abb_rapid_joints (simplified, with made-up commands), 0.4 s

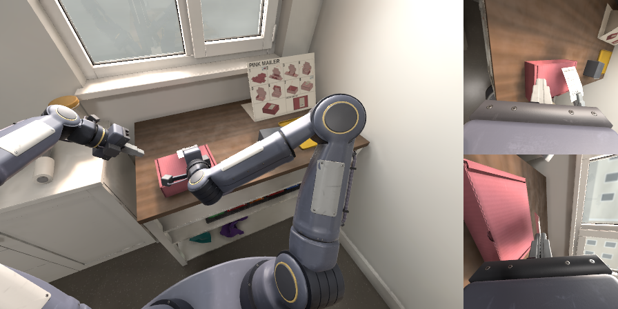R joints 6 38 56 126 54 -71 -157, 494 -14 907, 92 10 -38, 37 4 93, 0. L joints 11 30 15 77 8 66 3, 556 154 905, 14 -57 -81, 5 -82 58, 0. Torso joints 343. Base. Head -18 47. Camera 48 -23 1357, 65 -21 -73, -31 -95 0
T_ROB_R: MoveAbsJ [5.9,37.7,55.8,125.9,54.0,-70.6,-156.9], v10, fine, tool0;
T_ROB_R: g_MoveTo 0.1;
T_ROB_L: MoveAbsJ [10.6,29.8,15.1,77.1,7.5,65.7,3.0], v10, fine, tool0;
T_ROB_L: g_MoveTo 0.0;
Set_torso [343.4];
Set_base [0.0,0.0,0.0];
Set_head [-18.0,46.9];

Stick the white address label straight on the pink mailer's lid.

T_ROB_R: MoveAbsJ [4.7,43.8,52.1,130.8,46.7,-76.7,-150.0], v150, fine, tool0;
T_ROB_R: g_MoveTo 0.0;
T_ROB_L: MoveAbsJ [-0.7,33.9,13.9,80.4,4.7,54.4,15.3], v300, fine, tool0;
Set_torso [344.6];
Set_base [0.1,-0.1,0.0];
Set_head [-17.8,46.9];
